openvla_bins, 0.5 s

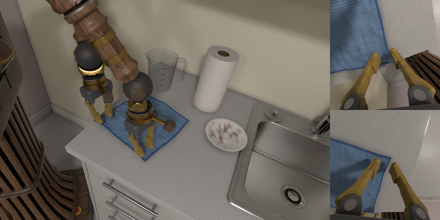R -61 111 624, 1 79 61, -61 49 -62, 24. L -203 18 695, 1 79 61, -61 49 -62, 24. Camera 560, 13 -72 -69

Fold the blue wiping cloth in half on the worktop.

124 143 142 128 128 128 61 122 142 143 128 128 128 61
